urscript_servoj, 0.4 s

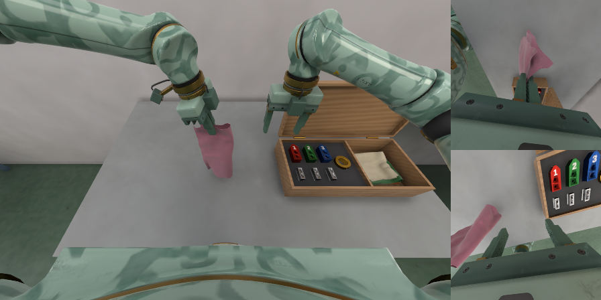R joints 85 38 -71 107 142 -134 123, 425 -161 274, -9 1 -100, -7 -100 -1, 78. L joints 122 26 -115 108 -80 66 -51, 415 37 282, -3 -28 -96, 97 -22 3, 2. Torso joints 384. Base. Head 0 54. Camera 123 0 590, 58 0 -81, 0 -100 0
servoj([1.4889, 0.6593, -1.2370, 1.8761, 2.4750, -2.3468, 2.1513]) # right
rq_move(75) # right
servoj([2.1271, 0.4466, -2.0144, 1.8866, -1.4023, 1.1499, -0.8843]) # left
rq_move(249) # left
set_torso([0.384])
set_base([0.000, 0.000, 0.0000])
set_head([0.0015, 0.9495])

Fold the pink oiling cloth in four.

servoj([1.4385, 0.7487, -1.1985, 1.9779, 2.3954, -2.3436, 2.0830]) # right
rq_move(68) # right
servoj([2.1941, 0.2766, -2.0582, 1.8074, -1.4333, 1.3018, -0.9595]) # left
rq_move(243) # left
set_head([-0.0003, 0.9495])
